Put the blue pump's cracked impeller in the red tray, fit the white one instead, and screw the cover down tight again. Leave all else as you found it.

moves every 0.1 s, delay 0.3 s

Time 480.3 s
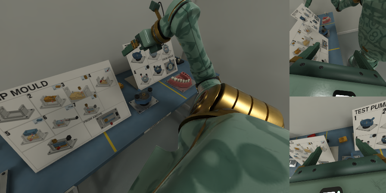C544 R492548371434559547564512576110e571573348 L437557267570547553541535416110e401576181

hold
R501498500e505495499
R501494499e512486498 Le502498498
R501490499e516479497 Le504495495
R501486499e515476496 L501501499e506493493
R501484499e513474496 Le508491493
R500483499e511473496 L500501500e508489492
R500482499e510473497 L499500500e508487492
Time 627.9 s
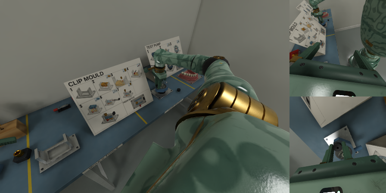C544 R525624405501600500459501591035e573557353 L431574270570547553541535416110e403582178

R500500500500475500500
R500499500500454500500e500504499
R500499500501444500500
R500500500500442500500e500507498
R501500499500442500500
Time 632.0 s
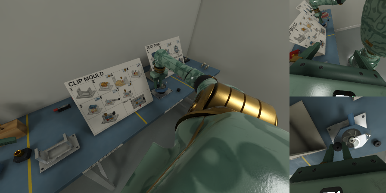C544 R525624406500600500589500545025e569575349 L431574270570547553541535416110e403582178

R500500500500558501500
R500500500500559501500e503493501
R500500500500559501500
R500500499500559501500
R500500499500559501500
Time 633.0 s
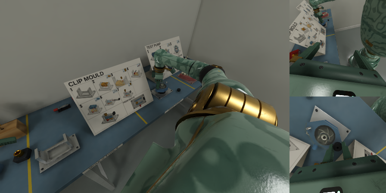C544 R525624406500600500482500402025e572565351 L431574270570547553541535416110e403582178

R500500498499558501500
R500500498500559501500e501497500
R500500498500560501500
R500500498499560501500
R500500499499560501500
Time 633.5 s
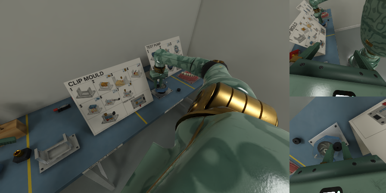C544 R525624406500600500404500472025e573560352 L432574270570547553541535416110e403582178

R500500500500560500500
R501500500500557500500
R501499500500536500500
R501499500500514500500
hold
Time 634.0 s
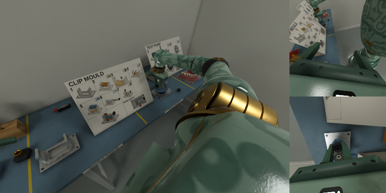C544 R525624405500600500432500573026e573558352 L431574270570547553541535416110e404582178

hold
R501499499500514500500
R501499499500525500500
R501499499500519500500
hold
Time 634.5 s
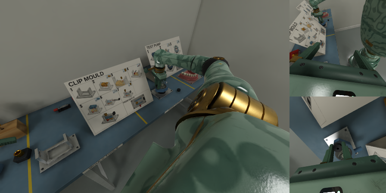C544 R525624406500600500457500590025e573558353 L431574270570547553541535416110e404582178

hold
R501499499500501500513
hold
hold
hold
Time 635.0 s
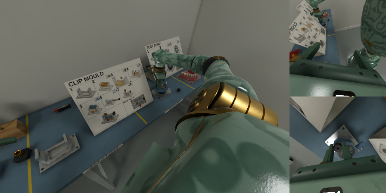C544 R525624406500600500480500598025e573557353 L431574270570547553541535416110e404582178

R500491500500499500500
R501481500500496500500
R503478500499487499500
R505478503498476498500
R512478511497464497500
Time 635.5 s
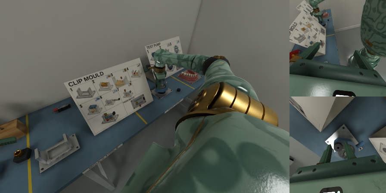C544 R525623406500600500480500598038e573556353 L431574270570547553541535416110e403582178

R521478517496455497500
R529484521495451498500
R535491522496450498500
R540502518496449500500e496509500
R543511513496449501500
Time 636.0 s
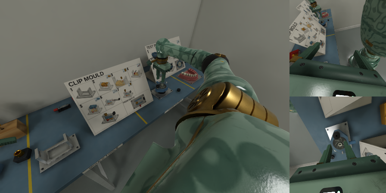C544 R530611410504600497433505574038e572555354 L431574270570547553541535416110e404582178

R543522505497449502500
R541529499499451503500e522502489
R536532495501459504500e523510485
R532532493503469505500e521520483
R526526494503484504500
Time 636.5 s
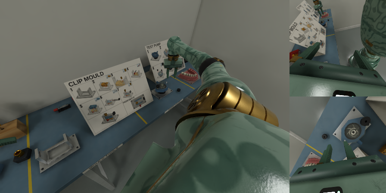C544 R551614418507600494401506487038e572559353 L431574270570547553541535416110e404582178

R519519495502495502500
R509510497502500501500
hold
R500500500500500500500
R500499500
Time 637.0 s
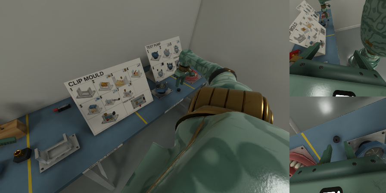C544 R567629416500600499417500444038e581566346 L431574270570547553541535416110e403582178

hold
R500501499
R500510499500501500500
R501520499500502500500
R501522500500502500500
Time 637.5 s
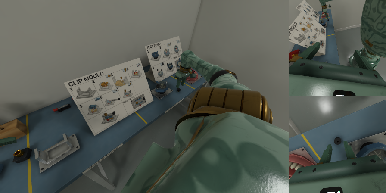C544 R568630416500600500417500444038e582567345 L431574270570547553541535416110e403582178

R500518500
R500511500
R500506500
hold
hold
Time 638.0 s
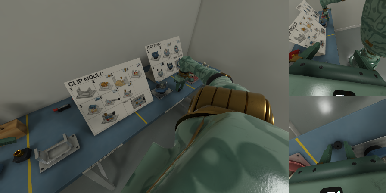C544 R568639415500600500416500446038e579571345 L431574270570547553541535416110e403582178

R501499499500500500462
hold
hold
hold
hold
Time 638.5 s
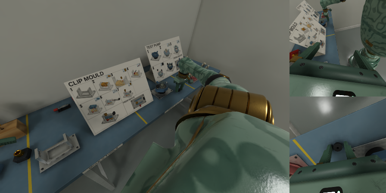C544 R568640415500600500416500446029e578572345 L431574270570547553541535416110e403582178

hold
R500493500500494500500
R500486500500485500500
R499481500500471500500
R498479500500458500500
R497477500500450500500
R495477501501446500500
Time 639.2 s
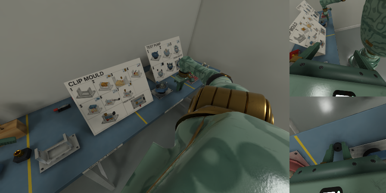C544 R568637415500600500422500437025e580570345 L431574270570547553541535416110e403582178

R493478502501444499500
R489479503500443499500
R485482505500444500500
R483485505500444500500
R480487505500444500500
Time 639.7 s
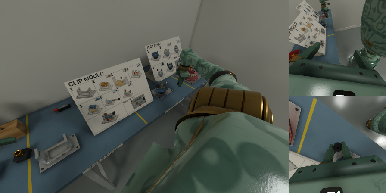C544 R566625416500600500504500400025e581567345 L431574270570547553541535416110e403582178

R479490504500444500500
R478494504501444500500
R477498504501445500500
R478502504500446500500
R480505504500449500500
